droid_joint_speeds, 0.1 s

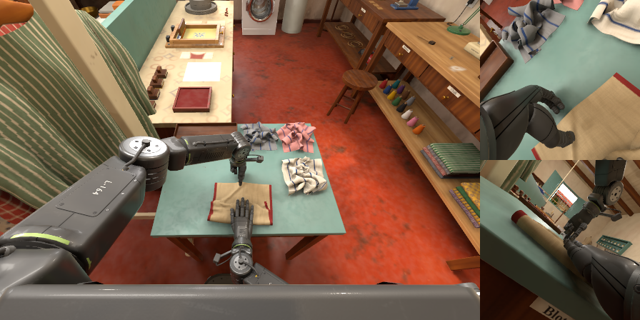R joints -10 8 -55 85 -75 -54 97, 351 4 769, 47 2 -88, 88 -6 47, 24, tips 41 88 63, 22 121 81, 3 129 86, -14 121 82, -34 104 70. L joints 67 4 -107 54 76 -60 54, 504 -3 827, -54 4 -84, -84 6 54, 40, tips 13 -13 104, 20 -66 105, 5 -65 105, -8 -34 56, -18 -33 50. Torso joints 838. Base. Head 0 54. Camera 125 0 1498, 58 0 -81, 0 -100 0

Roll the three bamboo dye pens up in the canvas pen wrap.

[0.00, 0.00, 0.00, 0.00, 0.00, 0.00, 0.00, 0.70, 0.000, 0.000, 0.000, 0.000, 0.000, 0.000, 0.000, 0.000, 0.000, 0.000, 0.000, 0.000, 0.000, 0.000, 0.000, -0.03, -0.03, 0.01, -0.08, 0.00, 0.02, -0.04, 0.50, 0.000, 0.000, 0.000, 0.000, 0.000, 0.000, 0.000, 0.000, 0.000, 0.000, 0.000, 0.000, 0.000, 0.000, 0.000, 0.000, 0.000, 0.000, 0.00, 0.00, 0.00]
